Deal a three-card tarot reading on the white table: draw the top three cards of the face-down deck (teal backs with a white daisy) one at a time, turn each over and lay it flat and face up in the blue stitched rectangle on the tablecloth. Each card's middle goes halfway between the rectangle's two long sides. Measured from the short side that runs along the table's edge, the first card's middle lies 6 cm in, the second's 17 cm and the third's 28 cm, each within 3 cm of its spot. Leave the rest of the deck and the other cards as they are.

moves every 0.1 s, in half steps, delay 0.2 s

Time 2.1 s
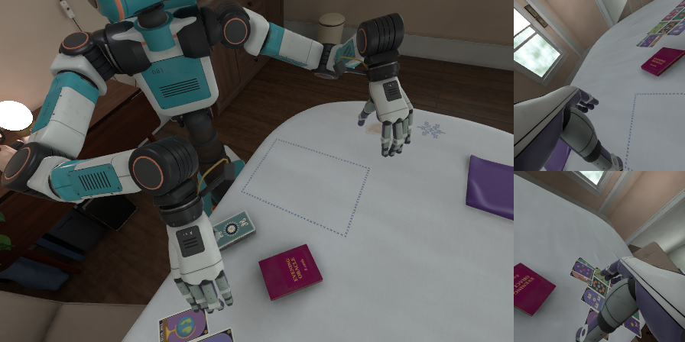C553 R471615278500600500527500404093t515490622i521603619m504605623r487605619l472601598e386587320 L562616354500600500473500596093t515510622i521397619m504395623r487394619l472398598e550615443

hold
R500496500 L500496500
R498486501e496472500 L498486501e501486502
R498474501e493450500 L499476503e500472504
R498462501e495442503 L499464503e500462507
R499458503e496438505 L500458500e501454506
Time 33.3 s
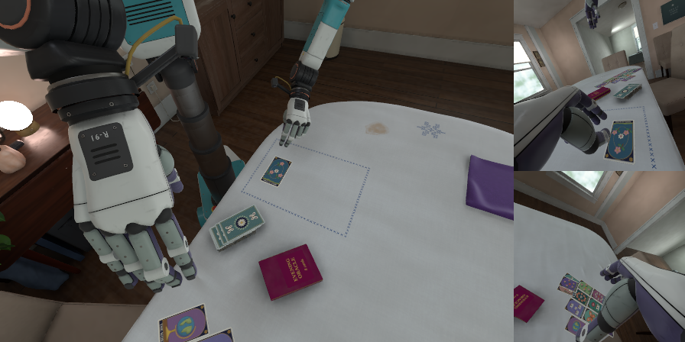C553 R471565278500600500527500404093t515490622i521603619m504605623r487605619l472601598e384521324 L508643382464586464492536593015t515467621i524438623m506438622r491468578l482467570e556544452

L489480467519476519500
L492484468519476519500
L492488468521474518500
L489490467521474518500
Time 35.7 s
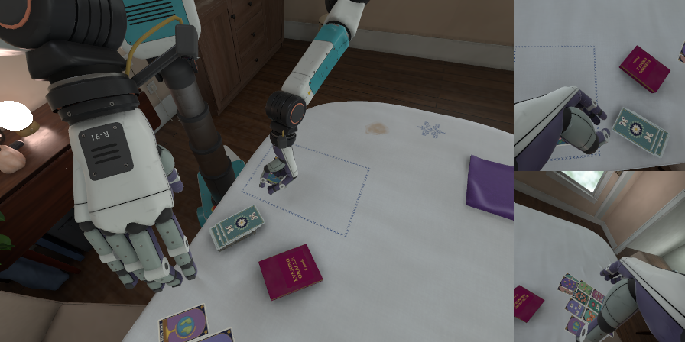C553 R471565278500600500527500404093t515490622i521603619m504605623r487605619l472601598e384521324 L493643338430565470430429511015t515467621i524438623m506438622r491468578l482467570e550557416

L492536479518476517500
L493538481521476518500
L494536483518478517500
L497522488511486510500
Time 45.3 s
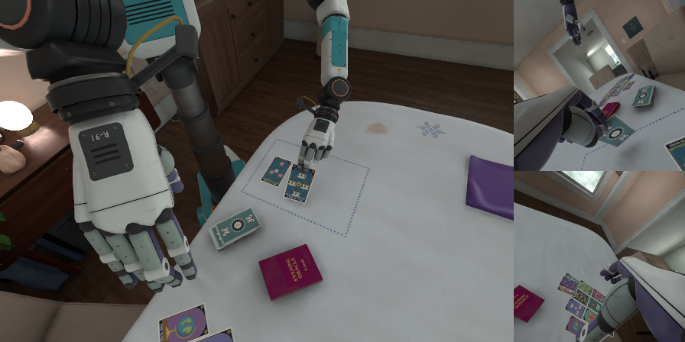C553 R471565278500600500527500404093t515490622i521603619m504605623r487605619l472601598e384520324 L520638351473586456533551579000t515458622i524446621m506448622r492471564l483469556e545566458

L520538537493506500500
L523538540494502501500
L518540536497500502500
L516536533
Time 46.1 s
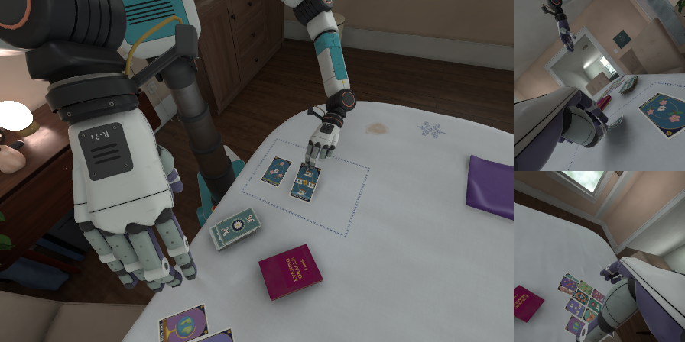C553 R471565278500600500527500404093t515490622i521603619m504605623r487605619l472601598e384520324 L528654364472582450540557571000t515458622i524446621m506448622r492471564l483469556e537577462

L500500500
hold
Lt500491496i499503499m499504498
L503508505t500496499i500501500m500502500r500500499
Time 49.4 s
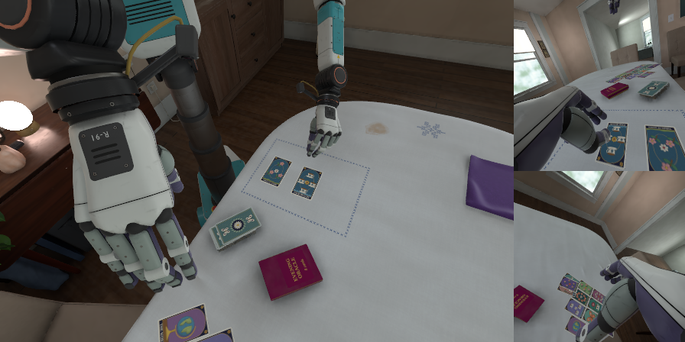C553 R471565278500600500527500404093t515490622i521603619m504605623r487605619l472601598e384520324 L527641368463586466485531594015t515468622i524437623m507437622r491469579l482468570e544560471

L476484473519476519500
L477486474518476517500
L475488475519476516500
L474492474521476518500
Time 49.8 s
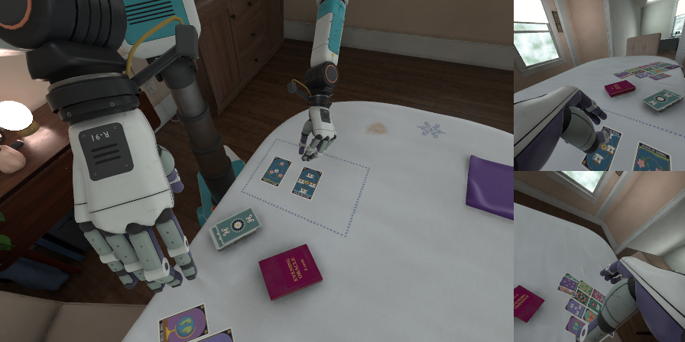C553 R471565278500600500527500404093t515490622i521603619m504605623r487605619l472601598e384520324 L521638362456585470463513592015t515468622i524437623m507437622r491469579l482468570e548557466

L475494471519476519500
L476498473518476517500
L474500474518476517500
L474500474519476519500
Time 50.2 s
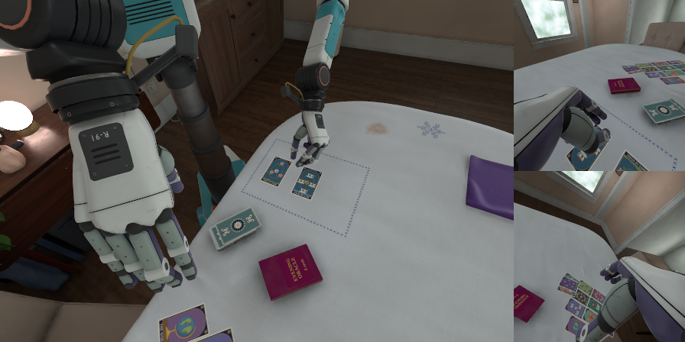C553 R471565278500600500527500404093t515490622i521603619m504605623r487605619l472601598e384520324 L515636356450583474446493584015t515468622i524437623m507437622r491469579l482468570e549559460

L474502474519476519500
L473504472519474516500
L475506471519474516500
L476506473518476517500
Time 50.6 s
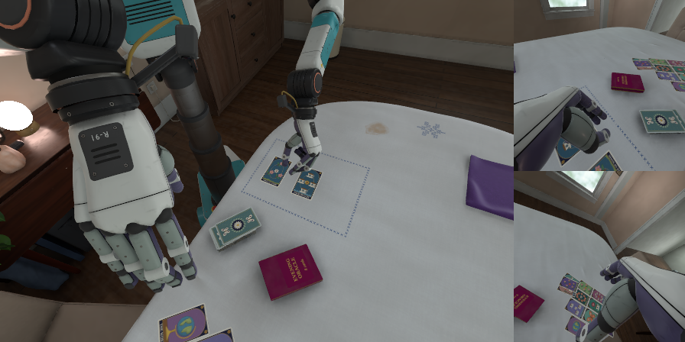C553 R471565278500600500527500404093t515490622i521603619m504605623r487605619l472601598e384520324 L509637350443579476434473570015t515468622i524437623m507437622r491469579l482468570e546567454

L474506474519476519500
L474508474519476519500
L475508475518476517500e477532460
L477510474519476516500
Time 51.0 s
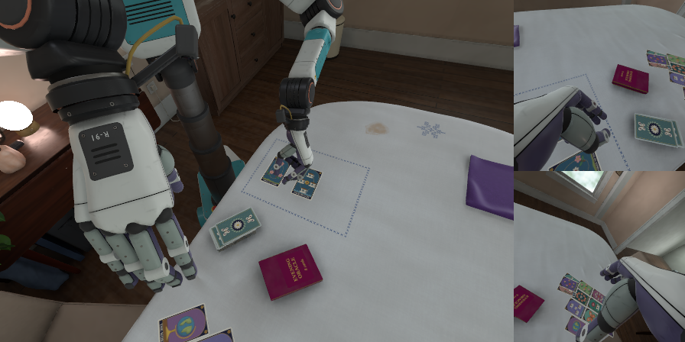C553 R471565278500600500527500404093t515490622i521603619m504605623r487605619l472601598e384520324 L503638344437574476427454550015t515468622i524437623m507437622r491469579l482468570e541577447

L477510474521476518500
L476510477519474519500
L480512479518474517500
L480516479518476517500
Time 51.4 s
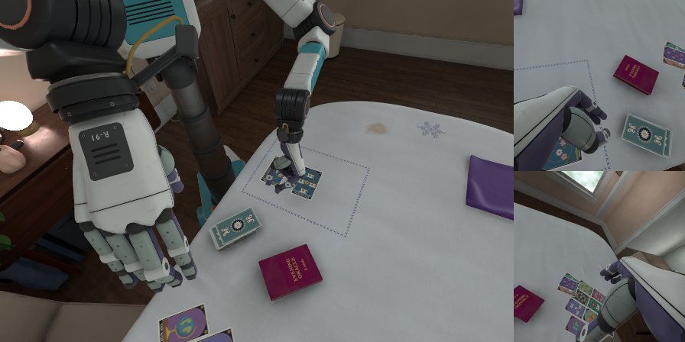C553 R471565278500600500527500404093t515490622i521603619m504605623r487605619l472601598e384520324 L498641338432568474427438528015t515468622i524437623m507437622r491469579l482468570e535584438

L480522479518476517500
L478528480521476518500
L481530481521476518500
L482534483518476517500
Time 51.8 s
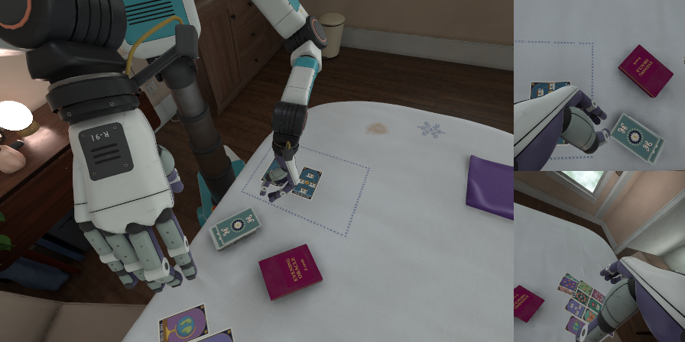C553 R471565278500600500527500404093t515490622i521603619m504605623r487605619l472601598e384520324 L493645333428563470433426504015t515468622i524437623m507437622r491469579l482468570e528590431

L482538483518476517500
L483540484519476516500
L489524490512484511500
L496508498
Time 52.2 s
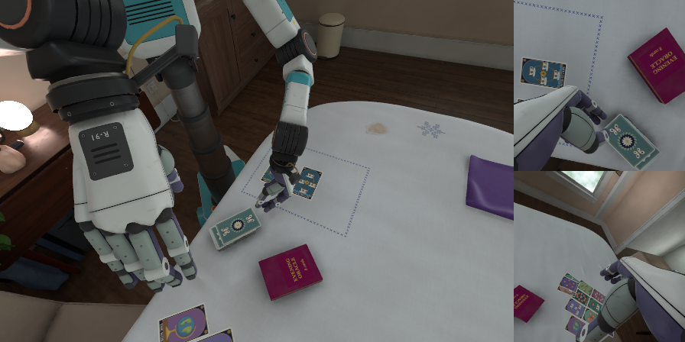C553 R471565278500600500527500404093t515490622i521603619m504605623r487605619l472601598e384520324 L489653329426557465446418481015t515468622i524437623m507437622r491469579l482468570e521594423

hold
hold
L496510498500498500500
L492522495
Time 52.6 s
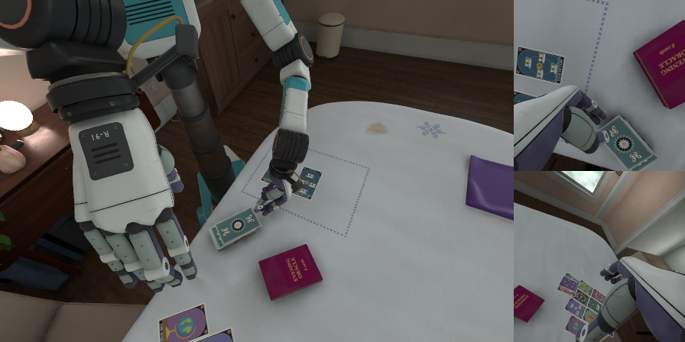C553 R471565278500600500527500404093t515490622i521603619m504605623r487605619l472601598e384520324 L488655328425556464450417476015t515468622i524437623m507437622r491469579l482468570e518596421

L489524493
L486518492
L483510492
L483502492
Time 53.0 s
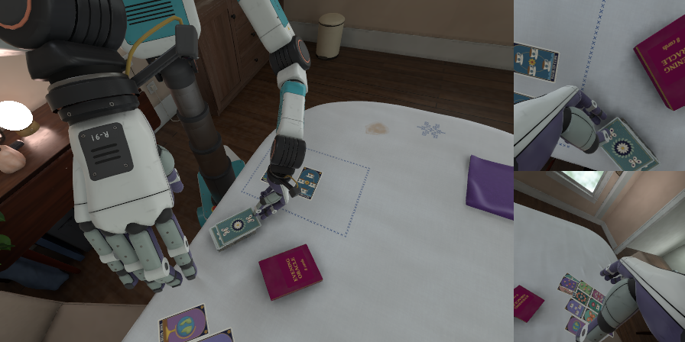C553 R471565278500600500527500404093t515490622i521603619m504605623r487605619l472601598e384520324 L486660327426556463450417475015t515468622i524437623m507437622r491469579l482468570e516597419

hold
hold
L498500501
hold
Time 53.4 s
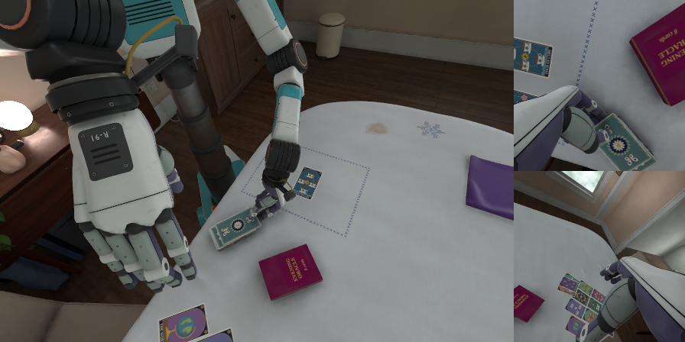C553 R471565278500600500527500404093t515490622i521603619m504605623r487605619l472601598e384520324 L483660325426556463450417475015t515468622i524437623m507437622r491469579l482468570e513597418

hold
L500498500
hold
hold
L500498500
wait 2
Lt500498500i500503499m500501500
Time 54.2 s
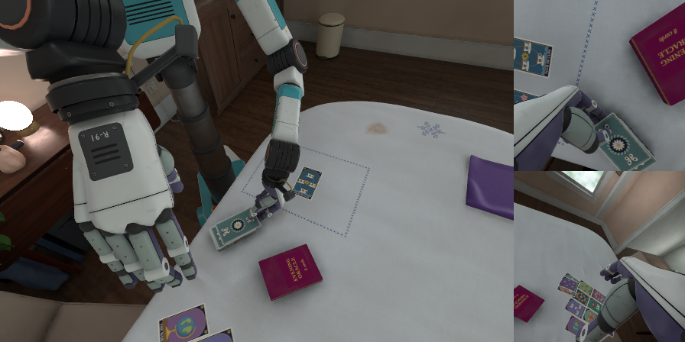C553 R471565278500600500527500404093t515490622i521603619m504605623r487605619l472601598e384520324 L483660325426556463450417475015t515468622i524437623m507437622r491469579l482468570e513597418

Lt500495500i500506499m500504500
Li500503499
Lt500496500m500504500
Lt500496500i500502500m500504501
Lt500496500i500504499m500504500
Lt500496500i500505499m500505500
